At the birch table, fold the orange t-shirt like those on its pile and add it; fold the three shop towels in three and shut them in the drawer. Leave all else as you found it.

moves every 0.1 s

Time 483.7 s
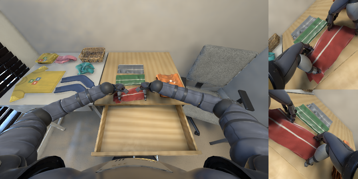C552 R516648356491600498475500597096t515490624i521602625m504602625r487604621l472601604e598592294 L475648352508600498477500403082t515499625i521406626m504399626r488406622l472406607e396598286 E500552

R501501496 L500500498
R501501497 L500500498
R501501497 L499500498t500501500
hold
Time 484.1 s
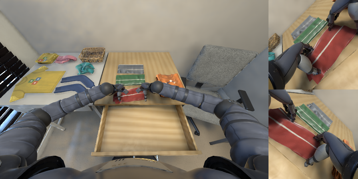C552 R516648354491600498475500597096t515490624i521602625m504603625r487604621l472601604e598593293 L475648351508600498477500403084t515501625i521405626m504399626r488406622l472406607e396598286 E500552

Rm500499501
hold
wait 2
R500499500 L500497500
R500496500 L500494500
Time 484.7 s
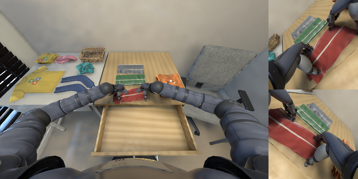C552 R517647354491600498475500597096t515490624i521602625m504604626r487604621l472601604e598593293 L475647351508600498477500403085t515501625i521405626m504399626r488406622l472406607e396598286 E500552

R500492499500500500500 L500491498501500500500t500506500i500494500r500492500l500493497
R500489497501500500500 L500491497i500495500
Rm500501499 L499494497501500500500
L499498499
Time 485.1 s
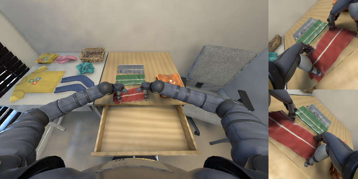C552 R517644353492600499475499597096t515490624i521602625m504603625r487604621l472601604e599592293 L474644351508600500477502403093t515507624i521400626m504399626r488399622l472399604e395597286 E500552

L500500500i500499500
hold
R500499499t500506501i500498500m500495500r500495500l500496502 L500499499t500497500i500503500m500503500r500504500
R499496495502500500500t500512501i500490500m500488500r500488500 L498497495501500500500t500494501i500507501m500499500l500503502
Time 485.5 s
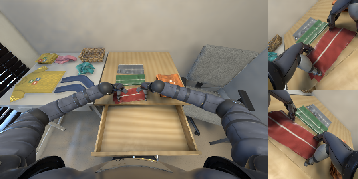C552 R517644353492600499475499597091t515494624i521599626m504601625r487601621l472599605e599592293 L474644350508600500477502403089t515505625i521401626m504400626r488401622l472399604e394597286 E500552

R499495491503501500500t500506500l500495502 L496496491503499500500i500501500m500501500r500504500l500504502
R499496489503501500500t500503499m500495500r500495500l500496502 L496497489503499500500t500499499i500500499m500503499r500502500l500499500
R499498489504501500500t500502500m500498500r500499500l500498501 L496498489503499500500t500499499i500501499r500505500l500504502
R500500489505501500500t500507501i500499500m500498500 L496500488505499500500t500499499m500505500
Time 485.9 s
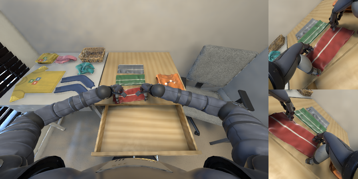C552 R516643348492600505476493597077t515500624i521592626m504592625r487593621l473593608e601593291 L472643346508600505479507402083t515502624i521404625m504403625r488406622l472404607e391598282 E500552

R500502488505501501500t500502500i500500499m500499500r500499500e505504493 L497501487506499499500t500496500i500504500m500506501
R499502488505500501500i500500499 L497502487506500499500t500494501m500502501
R499503489505500501500i500501500 L497503488505500499500t500486501i500507501m500504500
R499504490505501501500 L497504488505499499500t500498500i500501500m500501499
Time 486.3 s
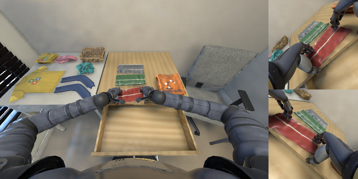C552 R516644344490599513477485596075t515502624i521592625m504591625r488592621l473593608e603595287 L471643340510599514480516403068t515492625i521410626m504408626r488407622l472406607e388600276 E500552

R500504490505501502500 L497504488505499499500t500494500i500503500m500503499
R500503491504500501500 L498503490503500499500t500507499i500498499m500499500
R500502494502500500500 L499502493502500499500m500499500
R499501497
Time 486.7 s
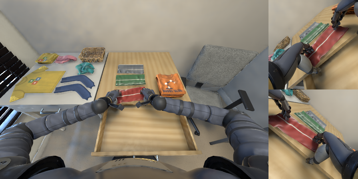C552 R516645341489598518478480595075t515502624i521592625m504591625r488592621l473593608e604598284 L470645337511598519481521404074t515497624i521408625m504408625r488407622l472406607e386601271 E500552

hold
R500501500
hold
hold
R500501500 L500502500
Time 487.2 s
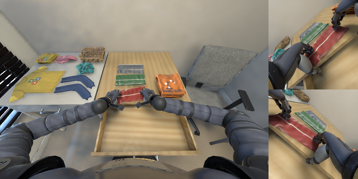C552 R516645341489598518478480596075t515502624i521592625m504591625r488592621l473593608e604598284 L470645337511598519481521404075t515498624i521408625m504408625r488407622l472406607e386601271 E500552

R500503501 L500504500
R500505501501500501500 L500505499
R500505501 L500505500e500499501
R501505501 L500505500
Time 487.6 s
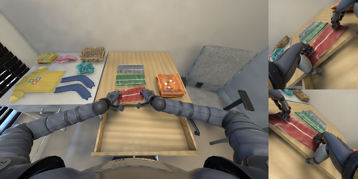C552 R516647341488598519478479595075t515502624i521592625m504591625r488592621l473593608e604599283 L470647337511598519481521404075t515498624i521408625m504408625r488407622l472406607e386601271 E500552

R500505501 L500505500
R500505501 L500506499
R500505500501500500500 L500506499501500500500
R500505499503500501500 L500505498503500500500
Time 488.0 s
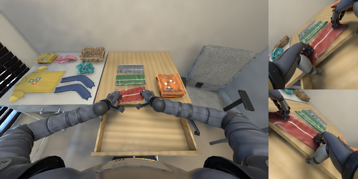C552 R516649341488597520478478595075t515502624i521592625m504591625r488592621l473593608e604600282 L470649337511597520481522404075t515498624i521408625m504408625r488407622l472406607e386602270 E500552

R500505497504500501500 L500505497504500499500
R500505496506500501500 L500505496505500499500
R500504495507500502500 L499504496507500499500
R500503494507500502500 L499503495508500498500
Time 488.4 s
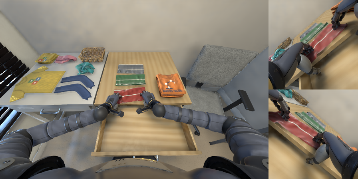C552 R516651340486595529479469593075t515502624i521592625m504592625r488592621l473593608e604603278 L470651335513595529481531407075t515498624i521408625m504408625r488407622l472406607e386604266 E500552

R500503494507500501500e502505491 L500502495507500499500
R500503494506500501500e502504492 L501502496506500499500
R501503494506500502500e502505490 L501503497507500498500
R501503494507500502500 L500504496507500498500
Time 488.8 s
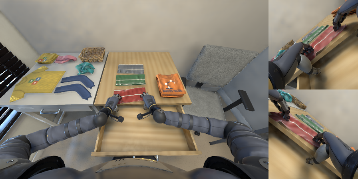C552 R516653337484591538480459589075t515502624i521592625m504592625r488592621l473593608e605605274 L470652334515591539482541410075t515498624i521408625m504408625r488407622l472406607e385607260 E500552

R500503494507500502500 L500503496507500499500
R500503495508500502500 L500503496508500499500
R500504495508501502500 L500504496508500498500
R500504495508501502500 L500504496508500498500
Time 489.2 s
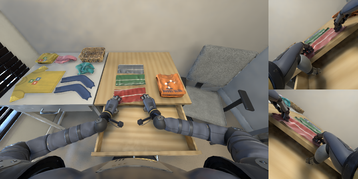C552 R516654336481585549482448584075t515502624i521592625m504592625r488592621l473593608e605609268 L471654332517586549483551416075t515498624i521408625m504408625r488407622l472406607e386609255 E500552

R500504495508500502500 L500504497508499499500
R500504495508500501500 L500504497508500498500
R500504494508500501500 L500504496508500498500e502504491
R500504494508500502500 L500504496508500499500
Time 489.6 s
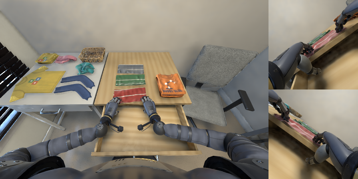C552 R516655334480578559483438576075t515502624i521592625m504592625r488592621l473593608e604612263 L471655331519578559485562423075t515498624i521408625m504408625r488407622l472406607e387612250 E500552

R500503495508500502500 L501503497508500498500
R500504495508500502500 L500503497509500498500
R500504494508500502500 L500504496509500499500
R499504494509500502500 L500504496508500498500
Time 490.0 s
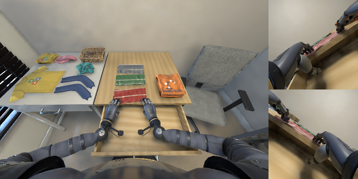C552 R515656332477569568485428568075t515502624i521592625m504592625r488592621l473593608e603614259 L471656330521569569486572432075t515498624i521408625m504408625r488407622l472406607e389614246 E500552

R499504494509500502500 L501504496508500498500
R500503494508500502500 L501504496508500499500
R500503495507500502500 L500503496507500499500
R500502496505500501500 L500502497506500499500
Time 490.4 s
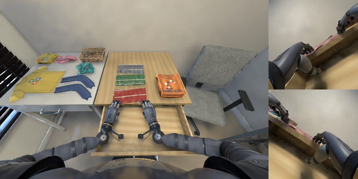C552 R515658329475560576487420559075t515502624i521592625m504592625r488592621l473593608e601617257 L471657329522560577488580441075t515498624i521408625m504408625r488407622l472406607e391616244 E500552

R499501498503500501500 L501501498504500499500
hold
R500500500501500500500
hold
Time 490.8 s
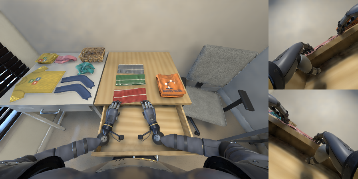C552 R515658329475558578487419557075t515502624i521592625m504592625r488592621l473593608e601617257 L471658328523558578488581443075t515498624i521408625m504408625r488407622l472406607e392617244 E500552

hold
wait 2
R500498500 L499498500
R501495500499500500500 L499495501
R501492502 L499493502499500500500
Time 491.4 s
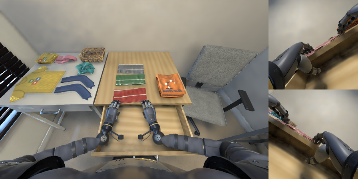C552 R515656329475559577487419558075t515502624i521592625m504592625r488592621l473593608e601617256 L471656329522559578488581442075t515498624i521408625m504408625r488407622l472406607e391616244 E500552

R500491503499500500500 L500491504
R499492506499500499500 L500492506499500500500
R500495509498500499500 L499495508498500500500
R500497510e501496509 L500497509498500500500
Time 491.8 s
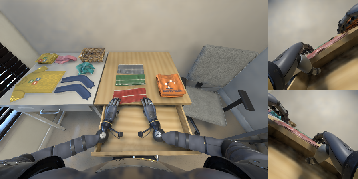C552 R515653332476561576486421559075t515502624i521592625m504592625r488592621l473593608e602616258 L471653332522561576488579440075t515498624i521408625m504408625r488407622l472406607e390615245 E500552

R500498510499500500500 L500497510
R500499511498500500500 L500499510498500500500
R500500511498500500500 L500500509
R500501511498500499500 L500501509499500501500
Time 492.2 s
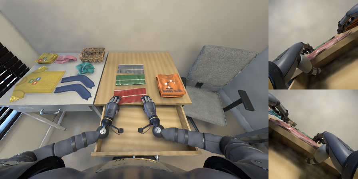C552 R515653337476563574486422561075t515502624i521592625m504592625r488592621l473593608e602615261 L471653336522562575488578439075t515498624i521408625m504408625r488407622l472406607e391615247 E500552

R500502510 L500502509498500501500
R500504509499500500500 L499504508498500500500
R500506507498500500500 L499506507
R500506504 L500506504499500500500
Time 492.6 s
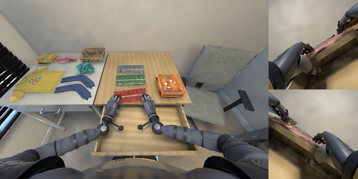C552 R515655341476564573486424563075t515502624i521592625m504592625r488592621l473593608e601615263 L471655339522564574488577437075t515498624i521408625m504408625r488407622l472406607e392616249 E500552

R500505501 L500505501
L500503500
R500501499
hold
hold
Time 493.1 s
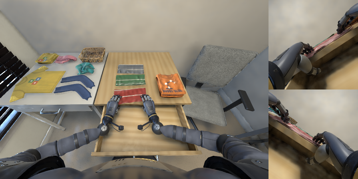C552 R515656341476564573486424563075t515502624i521592625m504592625r488592621l473593608e600615263 L471656339522565573488576437075t515498624i521408625m504408625r488407622l472406607e392616249 E500552

hold
R500501500 L500501500
L500502500
R500501500
R500501500 L500501500
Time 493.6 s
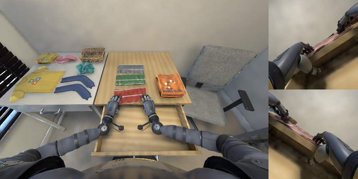C552 R515657341476564573486424563075t515502624i521592625m504592625r488592621l473593608e600615263 L471657339522564573488576437075t515498624i521408625m504408625r488407622l472406607e393616249 E500552

R500501500 L500502500
R500501500
R500501500 L500501499
R500501500 L500502499
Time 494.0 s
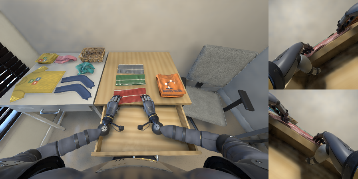C552 R515657341476564573486424563075t515502624i521592625m504592625r488592621l473593608e600616263 L471658339522564573488576437076t515498624i521408625m504407625r488407622l472406607e393617249 E500552

R500501500 L500502500m500501500
R500501500
R500501500 Li500501501m499502501
Li500502501m499503501
hold
Rm499499501
Lm500503500
hold
L500502500
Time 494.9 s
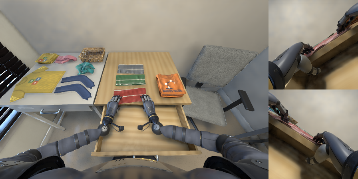C552 R515658341476564573486424563076t515502624i521592625m504593626r487592621l473593608e600616263 L471658339522564574488577437076t515498624i521408626m504407626r488407622l472406607e393617249 E500552

R500502500 L500503500i501502500m500503500
R500502496m500498500 L500503497m500504500
R500501492 L500503493
R500501491i500499500 L500502491i500503500
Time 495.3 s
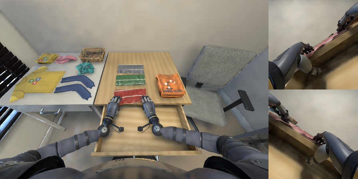C552 R515658338476564573486423563076t515502624i521592625m503593626r487593621l473593608e600616262 L471658338522564574488577437076t515498624i521407625m504407625r488407622l472406607e393617248 E500552

R501502491 L500502490
R501502491m501497499 L500503490m500505500
R500501490m501496499 L500503491i500503500
R500502490 L500503491i500504500m500506500
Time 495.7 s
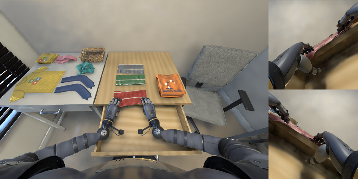C552 R515658334476564573486423563076t515502624i521592625m504593625r487593621l473593608e601616260 L471658334522564574488577437076t515498624i521407625m504407625r488407622l472406607e392617246 E500552

R500502491m500496500 L500503491
R500502491 L500503491
R500502490 L500503490
R500502490i500498500m500495500r500498501 L500503490m501507499
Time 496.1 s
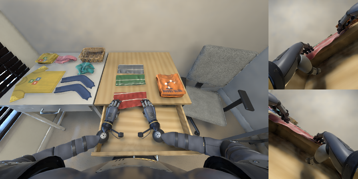C552 R515658330476564573486423563076t515502624i521592625m504593625r487593621l473593608e602616257 L471658330522564574488577437076t515498624i521408625m504407625r488407622l472406607e391616244 E500552

R500502491 L500503491
hold
R500502498m500495500 Li500504501
Rr500498500 Lm500506500
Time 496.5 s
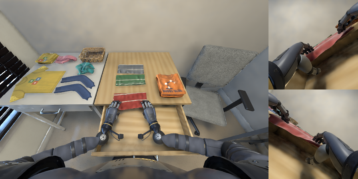C552 R515658329476564573486423563076t515502624i521592625m504593625r487593622l473593608e602616256 L471658329522564574488577437075t515498624i521408625m505408625r488407622l472406607e391616243 E500552

Rm500494500
Lm499506500
hold
hold
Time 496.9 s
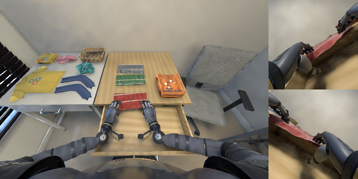C552 R515658329476564573486423562075t515502624i521592625m504592625r487592622l473593608e602616256 L471658328522564574488577437075t515498624i521408625m504408625r488407622l472406607e391616243 E500552

Ri500499501
R500502500t500504500i500495500m500496500r500497500l500498501 Lt500497500i500505500m500505501r500502500l500502501
R500499501500500500500t500512500i500488500m500499500r500490500l500490501 L500500500t500488500i500511500m500502501r500511500l500510502
R500496502t500513500r500489500l500488501 L500497501500500500500t500487500i500501500m500501500r500512500l500511502
R500496502500500500500t500512500i500488500m500501500r500489500l500488500 L500497502t500488500i500498500r500512500l500512500
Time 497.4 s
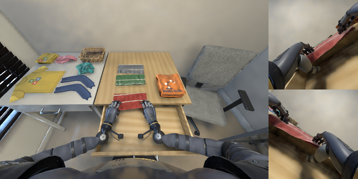C552 R515657329476563574486423562062t515511624i521585625m504591625r487586622l473583609e602616256 L471657329522563574488577438063t515489624i521412625m504410625r488414622l472415610e391616243 E500552

R499497502501500500500t500510500i500488500r500488500l500488500 L501498502501500500500t500490500m500499500r500512500l500511500
R499498502t500509500i500488500r500488500l500493500 L501498502t500491500r500512500l500511500
R500499502501500501500t500509500i500488500r500487499l500495500 L501498501501500500500t500491500r500500499l500505500
R500499502t500500499i500498499m500497500r500500499l500507500 L500499501t500499499i500504500m500503500r500495499l500488500
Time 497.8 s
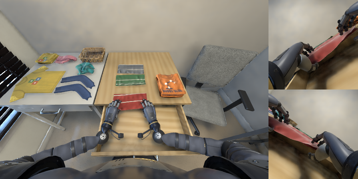C552 R515655330476562575486421560046t515523624i521575626m504592625r487576622l473573609e602616257 L471655329522562575488578439054t515477624i521408625m504409625r488421622l472428609e391616243 E500552

R500500502501500500500t500498500i500498499m500498500r500499499l500498500 L501499502501500499500t501492498i500510500m500507500r500496499l500487500
R500500503t500502500m500490500l500496500 L501497503t501485496i500514500m500509499r500501500l500492499
R499498503501500501500t500502500i500501500m500488500r501500500l500495500 L501496503501500500500t501485496i500511499m500508499l500500499
R499497503501500501500t500503500i500501500m500488500l500497500 L500497502502500500500t499507502i500501500m500501500r500501500
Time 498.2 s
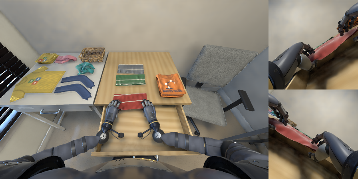C552 R515654331476561576487421559040t515524624i521574625m504583625r487575621l472571609e602616257 L471655330522561576488579440029t516464621i521422625m504418625r488419621l472416609e391616244 E500552

R500498502501500500500t500502500m500488500r500501500 L500498501t499509503i500506500m500507500r500508500l500508500
R500499501m500489500l500499500 Li500510501m500511501r500512500l500513500
Rt500505499i500496500m500500499r500499500l500503500 Lt500502501m500512500r500512500
Rt501514497i500490499m500500499l500502500 Lm500505500r500505500
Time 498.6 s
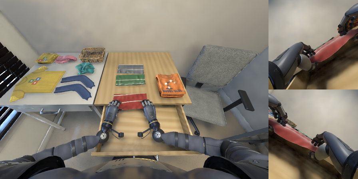C552 R515654331476560576487420559032t515526624i521575625m504572625r488576621l472570609e602616257 L471654331522560577488580441030t515473624i521429626m504428625r488430622l472428609e391616244 E500552

Rt501519495i499487498m500499499r500498500l500501500 Lt500502500i500503499m500502500r500503500l501503500
Rm500496499r500498500l500499500 Lt501493498i500507498m500502499r500506500l501505500
Rt501510497i500492498m500496499r500498500l500497500 Lt501485496i499511497m500505499
Rt500503499i500493499m500497500r500498500l500496500 Lt502482495i499512497m500505498l500503500
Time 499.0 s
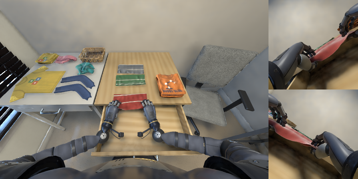C552 R515653332475560576487420558009t516544619i521567624m504570624r488574621l472571609e602616257 L471653331522559577488580442021t516468623i521433625m504430625r487433622l473433609e391616244 E500552

Rt500499500i500494499 Lt501488497m500504499
Rt500496502i500496500r500499500l500498500 Lt500496499i500509498r500504499l500502500
Rt499494503i500497500m500500501l500498500 Lt499503501i500506499m500501500r500504499
Rt499494503i500498500m500501501 Lt499506502i500505499r500505499l500502500
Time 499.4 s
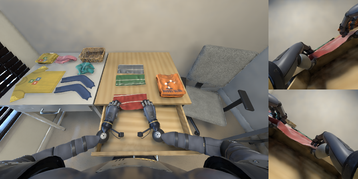C552 R514653332475560577487420558011t516541621i521566625m504568624r488572621l472567609e602616257 L471653331522559577488581442012t517460621i521435625m504433624r487434622l473436609e391616244 E500552

Rl500498500 Lt499505502
Rt500497501m500499500 Lt499505502i500504500m500500501r500502499
Rt500497501i500498500m500499500
Lt500503501i500503500l500501500
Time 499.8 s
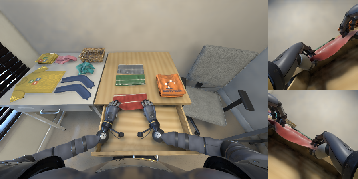C552 R515653332475560576487420558016t515536623i521566625m504569625r488572621l472565609e602616257 L471653331522559577488581442018t515467623i521434626m504432625r487435622l473437609e391616244 E500552

Rt500497501i500499500 Lm500501500r500501500l500502500
Rm500501500 L500505500t500502500i500503499r501500500l500500501
R500501501500500500500t500494500i500502500m500502500r500501500l500504500 L500506499500500500500t499510501i500495500m500494500r500493500l499492502
R500500501501500500500t500489500i500505500m500504500r500502500l500509500 L500507499t499520501i500485500m500485500r500485500l498480501
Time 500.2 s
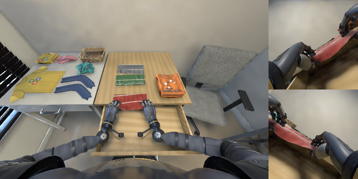C552 R515653332475559577487420558023t515531624i521568625m504570625r488573621l472567609e602616257 L471654330522559578488581442029t515473624i521430626m504429625r487430622l472432611e391616244 E500552

R500500502t500487500i500507500m500504500l501510500 L500506501500500500500t500522500i500481499m500483500r500487500l500480500
R500499503501500500500m500503500r500502500l501507500 L499503504t500516500i500484499m500487500r500487500l501486499
R500499503 L499501505501500500500i500492500m500494500r500491500l502493499
R500500502501500500500m500501500 L500500504t500503500i500498500l501495499
